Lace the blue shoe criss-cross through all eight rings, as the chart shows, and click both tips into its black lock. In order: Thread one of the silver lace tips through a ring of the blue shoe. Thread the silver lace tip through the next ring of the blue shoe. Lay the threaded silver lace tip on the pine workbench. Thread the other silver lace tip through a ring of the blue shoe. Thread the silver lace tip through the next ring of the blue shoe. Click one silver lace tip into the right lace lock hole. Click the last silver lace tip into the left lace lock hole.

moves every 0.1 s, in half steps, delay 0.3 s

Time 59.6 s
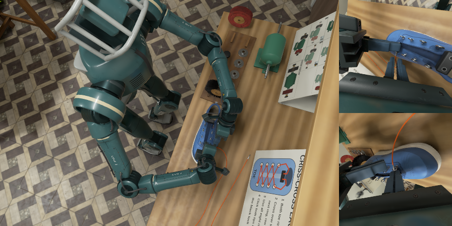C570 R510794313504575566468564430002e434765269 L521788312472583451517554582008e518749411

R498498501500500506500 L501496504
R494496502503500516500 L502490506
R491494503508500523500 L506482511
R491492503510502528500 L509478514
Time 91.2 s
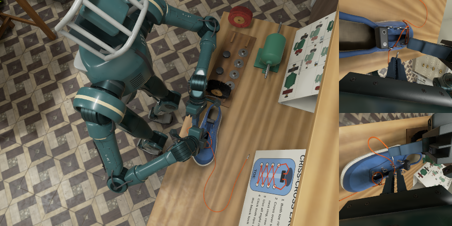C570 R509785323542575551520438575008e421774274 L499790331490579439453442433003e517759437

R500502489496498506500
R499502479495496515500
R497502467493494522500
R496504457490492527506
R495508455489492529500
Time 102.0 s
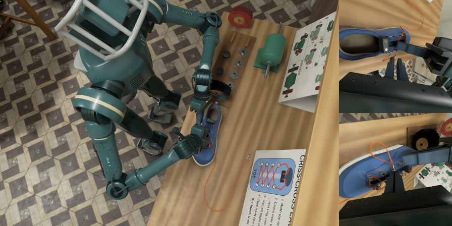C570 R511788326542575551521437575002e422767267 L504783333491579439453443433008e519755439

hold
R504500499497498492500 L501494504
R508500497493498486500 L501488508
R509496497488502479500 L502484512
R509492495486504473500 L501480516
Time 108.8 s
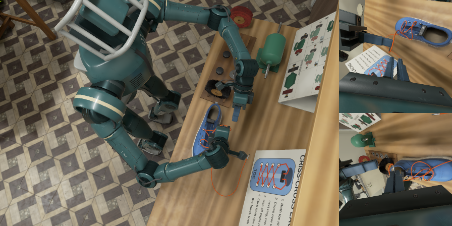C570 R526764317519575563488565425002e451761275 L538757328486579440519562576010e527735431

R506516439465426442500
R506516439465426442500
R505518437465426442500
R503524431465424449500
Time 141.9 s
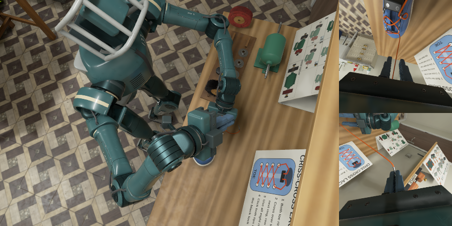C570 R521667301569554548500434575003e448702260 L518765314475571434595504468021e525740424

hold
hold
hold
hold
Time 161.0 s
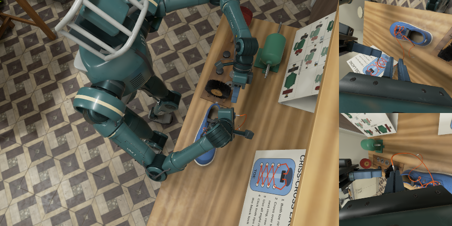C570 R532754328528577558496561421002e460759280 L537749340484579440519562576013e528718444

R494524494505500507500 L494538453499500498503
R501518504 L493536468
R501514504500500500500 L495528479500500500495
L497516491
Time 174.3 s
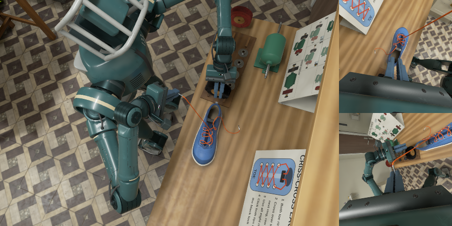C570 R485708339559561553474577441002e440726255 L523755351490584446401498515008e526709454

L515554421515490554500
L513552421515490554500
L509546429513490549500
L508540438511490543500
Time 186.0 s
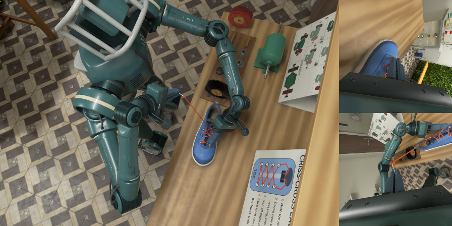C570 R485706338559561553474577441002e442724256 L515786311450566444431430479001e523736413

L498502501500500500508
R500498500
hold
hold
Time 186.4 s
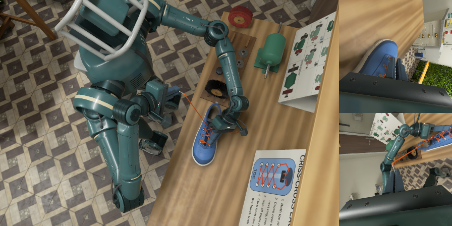C570 R486703338558561553474577441002e444722256 L514786311450566444431431479011e523736413

R500496500 L503492503
R500494500 L507484508
R500490500 L513476512
R500488500 L515472518
R500488500 L518468521e511472519
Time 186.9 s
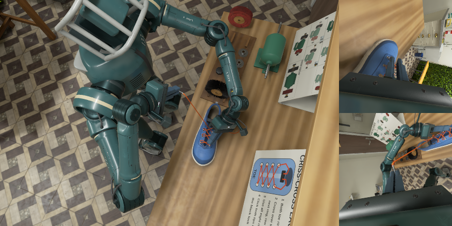C570 R485702338559561553474577441002e444721256 L515785312450567444431431479008e524735414

R500490500 L519466525500502494500e511470526
R500494500 L528462543497512473500e514460546
L537456563493522456503e516446564
L545454573492526446500
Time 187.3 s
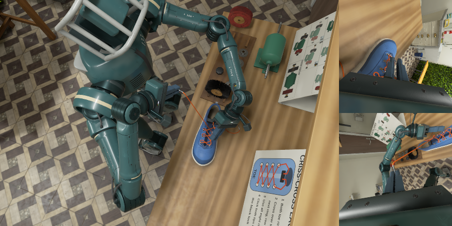C570 R486700338559561553474576441002e445719257 L518779316451567444430431479008e526730419

L543458570492526448500
L534466556494520458500
L525474540496514470500
L512486521499508484500
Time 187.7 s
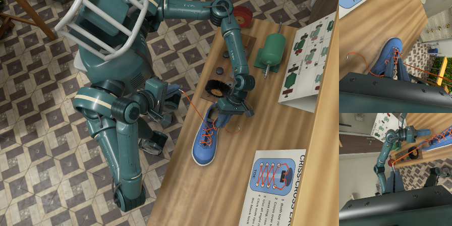C570 R486699338559561553474577441002e445719257 L527769329467578447409459495011e529718433

hold
L500500500
hold
hold
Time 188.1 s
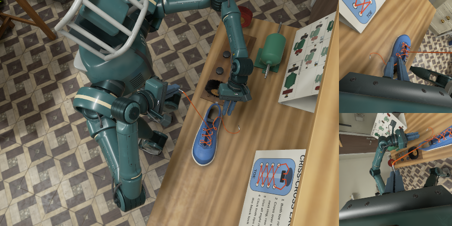C570 R485699338559561553474577441002e445719257 L531765337478582447403477504011e528715439

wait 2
R499508496487486488500 L492496501501494504500
R498518494474468475500 L482490504503486509500
R496528489463452462500 L473484507505478515500
R495536487453438451500 L465482510507474521500
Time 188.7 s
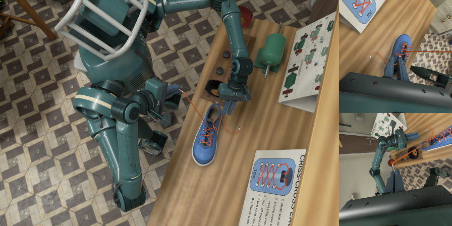C570 R485700338558561554479575437002e445720257 L530764337478582447403476502011e528714439

R495540485447432446500e489564504 L463480511507470521500
R495540485446432447500e494560506 L463478511507470521500
R497542484445432445500e493556511 L462478511508470523500
R499544485447430444500 L461478509508470523500
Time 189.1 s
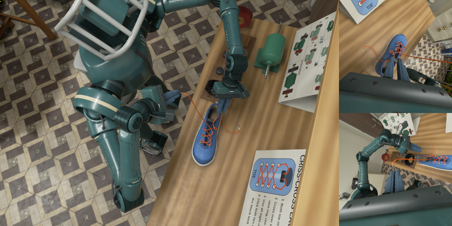C570 R484707335555560559533549419002e442732257 L523761339477581447409463483011e528710442

R509558490451430445500 L463478509508470523500e493468511
R520572495456428446500 L463480511508470523500
R527578497456428447500 L463478511507470521500
R529580498458428447500 L462478511509472520500
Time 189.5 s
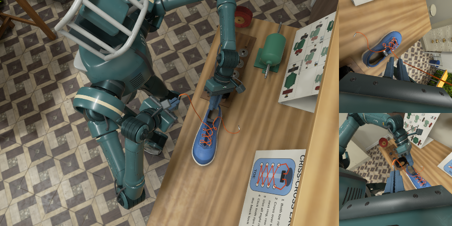C570 R485718332548562562581495442002e440746260 L515756341476581446423450461011e527704445

R529582498458426447500 L461478509508472523500
R529584498458428447500 L463480509508470523500
R529584498458428447500 L465480508508470523500
R528582496458428447500 L464484506507472521500
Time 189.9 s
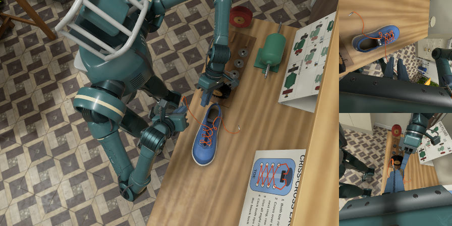C570 R491735332537565567587451500002e437761267 L506751343475580445442442442011e525699448

R528578496461432450500 L466494501507474519500
R525572498466442457500 L470504493505480515500
R517554500478464474500 L474522481503490508500
R508532504 L478536474
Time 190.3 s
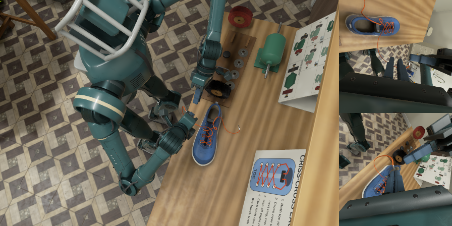C570 R497753332528572564548432555002e435767271 L499748344474579444466438429011e523693448

R503518503 L484536474
R501512504 L491528480
R501506502 L495514491
R501502502
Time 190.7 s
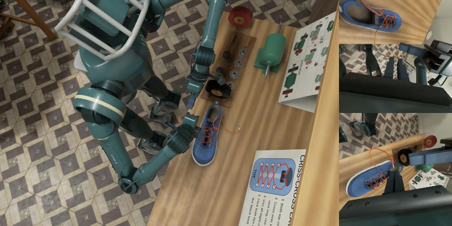C570 R499762332526574561530433568002e433770273 L494754339474579444471438427011e524693441

R500500500 L500500500
hold
hold
hold
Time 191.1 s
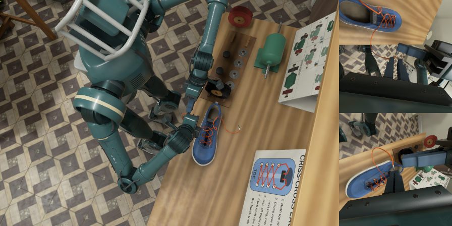C570 R499763333527574561530433568002e433770273 L493756338474579444471438427011e524693439

hold
hold
hold
L496514489501498502500
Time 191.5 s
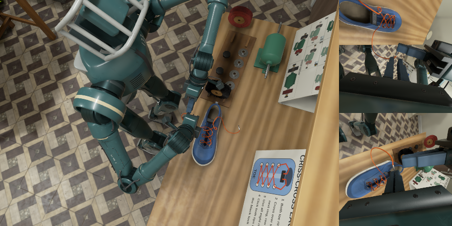C570 R499763333527574561530433568002e433770273 L493756338474579444471438427011e524693439

L495528479
L493528479503498501500
L495516485
L498508494
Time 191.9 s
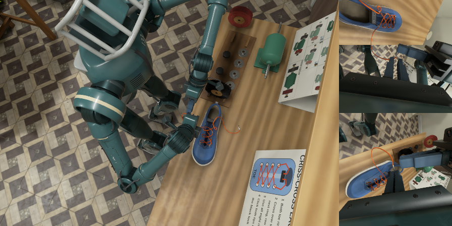C570 R499763333527574561530433568002e433770273 L492759336473579444472438426011e525694436

hold
L500500500
L500500500500500500490
hold
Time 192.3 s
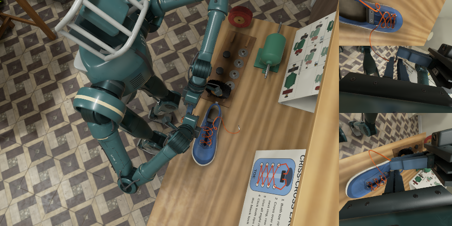C570 R499763333527574561530433568002e433770273 L492761334474579445473439426011e525694433

L500500500
hold
R500500500500500500510
R500500500500500500507
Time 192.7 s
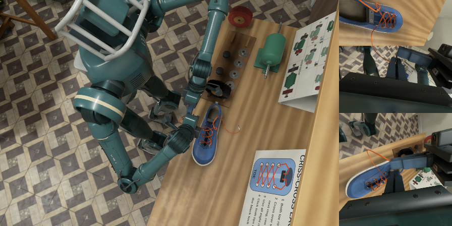C570 R499763333527574561530433568002e433770273 L492761334474579445473439426003e525694433

hold
hold
R499498498
R497490492
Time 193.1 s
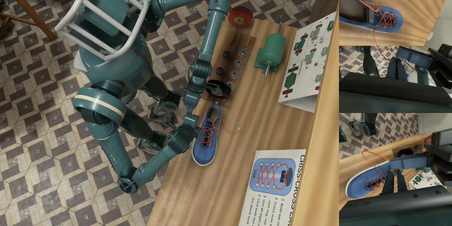C570 R499763333527574561530433568008e433770273 L492762334474579445473439426003e525694433

R495486485499500498500 L500502500499502498500
R504498482500506494500 L508520504495510493500
R517516483500514487500e470516506 L517538505493518486500
R530538488500520481500e457530517 L523550507492524482500
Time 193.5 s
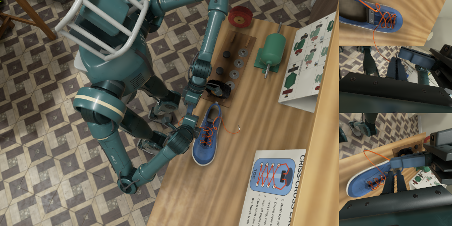C570 R499761331527574561530433568008e433769272 L492762334474579445472439426003e525694433

R535552492499522479500e448536522 L525556510493526479500
R536556494499522479500 L525558510493524479500
R531554498500520483500 L522556509493520481500
R522554503500512489500 L520556510496512489500
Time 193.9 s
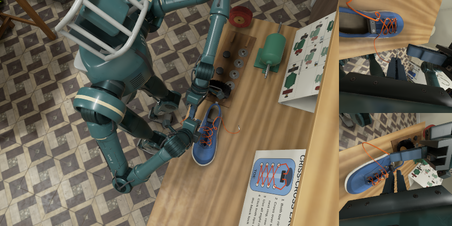C570 R504768328544570556530430564008e424774274 L496772336475579444453440436003e527702434

R515550507 L517552511e504524505
R511540507 L512542511e503520501
R506528504 L506530506500500500500e503516501
R503516503 L503514503e501510504
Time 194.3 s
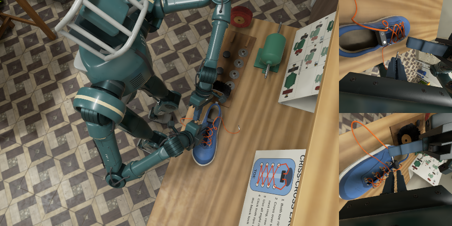C570 R509780328555566552530427561008e417780279 L501784338476579444442442443003e528709435

R501506502 Le500502500
L500500500
hold
hold
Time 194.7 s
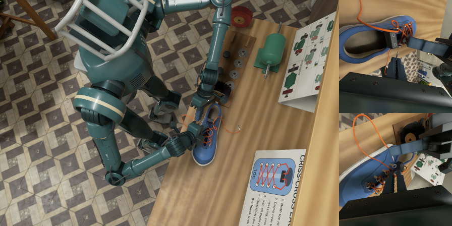C570 R510784329555566552530427561008e416781281 L502788339476579444441442443003e528711435

hold
R503502503 L504498499
R506506506 L507498495
R510510509 L512498492501502502500
R512512511 L515496488
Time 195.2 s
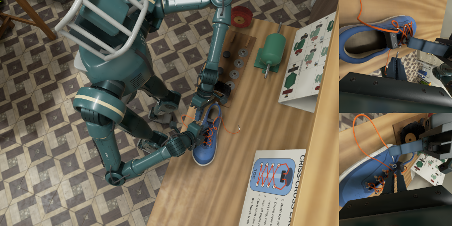C570 R510784329555566552530427561008e416781281 L502788339476579444441442443003e528711435

R512510509 L515496488
R506506506 L515496488
L511498490
L508498493
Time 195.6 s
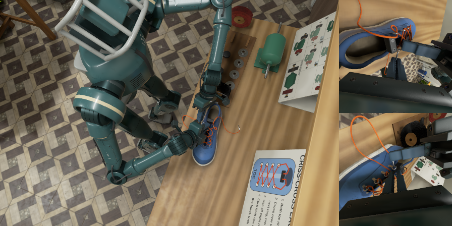C570 R513786331554566552530427561008e418782283 L505787337475579445441442443003e528713435

L505498496
hold
hold
R500502500500500500492
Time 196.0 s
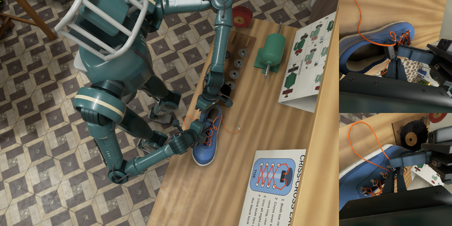C570 R513786332555566552530427561008e418782283 L507787335475579445441442443003e529714434

hold
hold
hold
L500500500500500500510
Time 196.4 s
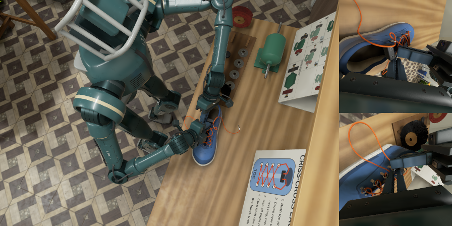C570 R513787332555566552530427561003e418782283 L507787335475579445441442443003e529714434

L500500500500500500506
L501498502
L500494506
L502486512
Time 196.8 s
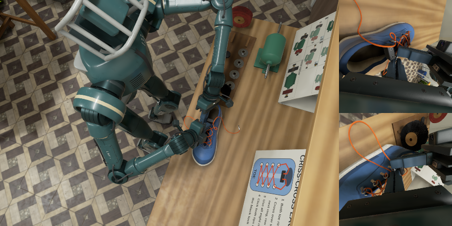C570 R513787332555566552530427561002e418782283 L507787335475579445441442443011e529714434

L503476520
L503470527
L503480520
hold
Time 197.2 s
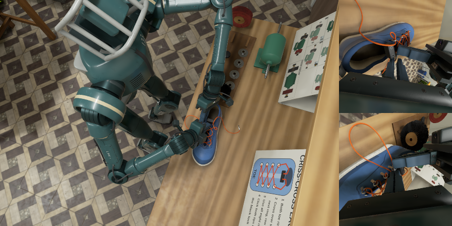C570 R513787332555566552530427561002e418782283 L507785337475579444441442443008e528712437

L500500500500500500500
hold
hold
hold
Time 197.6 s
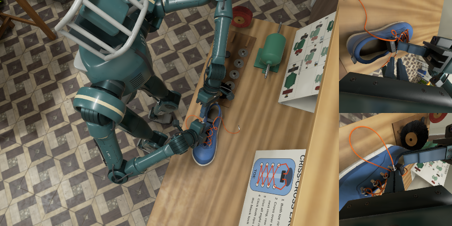C570 R513787332555566552530427561002e418782283 L508781340475579444441442443008e528711440

hold
hold
Le501524510
Re502500499 L497500499e501554516
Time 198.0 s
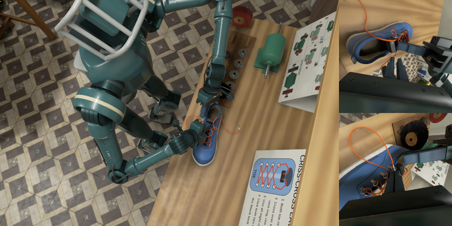C570 R513787332555566552530427561002e418782283 L508781340476579444441442443008e528711440

Re498500501 Le500568519
Le496570514
Le493570511
Le490570508
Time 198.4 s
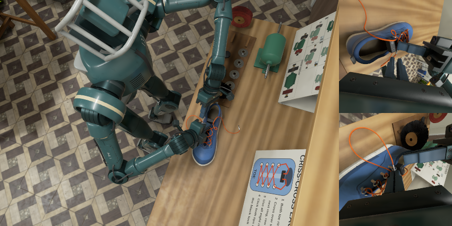C570 R513787332555566552530427561002e418782283 L507781340475579444441442443008e528720443

Le487570505
L499500498e483572506
Le480570498
Le479564495
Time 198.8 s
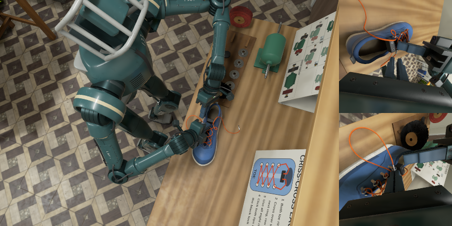C570 R513787332555566552530427561002e418782283 L508781340475580445441442443008e526735445

Le484544497
hold
L502500499
hold
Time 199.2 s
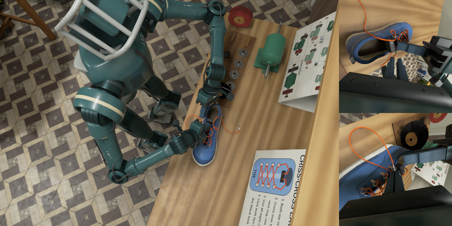C570 R513787332555566552530427561002e418782283 L507781340475579445441442443008e522748445

hold
hold
R504498499494498496500 L501494504
R508496497490498489500 L503490508
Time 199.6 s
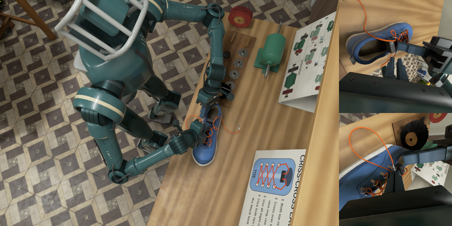C570 R513787332555566552530427561002e418782283 L508781340475579445441442443008e522749445

R509494495485498482500 L504484511
R510492492479498478500 L507478514
R509486490479500478500e489502504 L508476516
R511482490485500480500e491502503 L507476514
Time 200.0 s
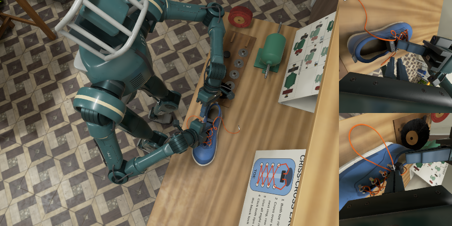C570 R514786331559565548523429567002e417782282 L508779341475580445441442443008e522748446

R516482486491500486500e503498497 L506478513499496504500
R519478481495500491500e514494491 L506476513501494508500
R517458477499502496500e524488485 L506476511503490514500
R512436475501504497500e531482481 L505476509503486520500
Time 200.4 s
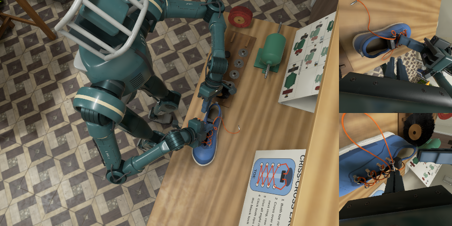C570 R517783329568561541513435575002e416781282 L510774345475579444443441443008e523745449

R507418472502504499500e538476476 L505476507503484522500
R505408471504506499500e542472475 L505476507503482522500
R504404469504506499500e545468476 L505476507503482522500
R504404469504506499500e545466476 L505476507503484522500
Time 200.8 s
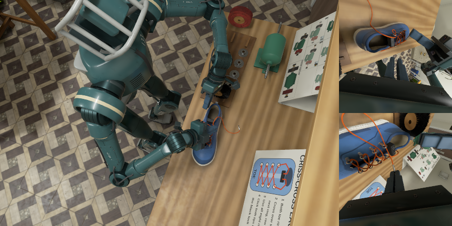C570 R520770323570559539513435575002e423778278 L511768347470577443457436437008e523744451

R505406471504506499500e547460477 L506476506503484522500
R505408471506506498500e547458477 L506476504502484523500
R505412471506506498500e544458480 L504474505502484523500
R503422473504506499500e539460484 L505476507503484522500
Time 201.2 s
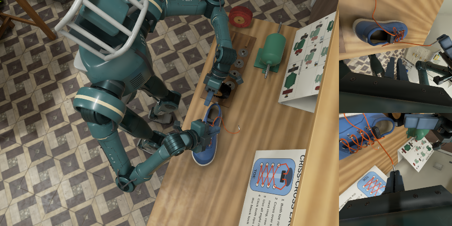C570 R521749316573558537516433572002e433770273 L512763348465573441477432431008e523743453

R505436477504506499500 L505474507503484522500
R506448481504504499500 L505474507503482522500
R506454481503504497500 L506476504503482522500
R504454482503506497500 L506476504503484522500
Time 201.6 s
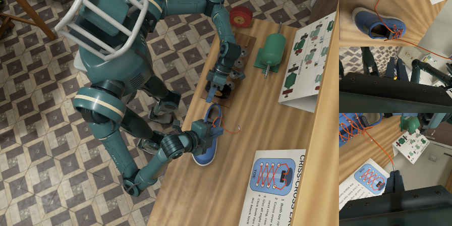C570 R522732310575556536519430569002e441761269 L513757350460567438497431428008e523742455

R505454483504506499500 L506474504503484522500
R505454483504504499500 L506474506502484523500
R507454483504504499500e525472498 L506474506502484523500
R506454481504506499500e525472500 L506476506503484522500
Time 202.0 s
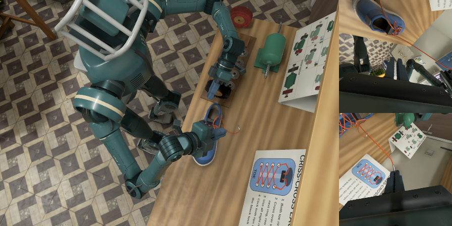C570 R523721306577554535520428566002e446755267 L514752351458562434518435427008e522741457

R505458483 L506476504503484522500
R502466487504504501500 L506474504503482522500
R487490494511506507500 L506474504503482522500
R469518502519508517500 L506476504503484522500
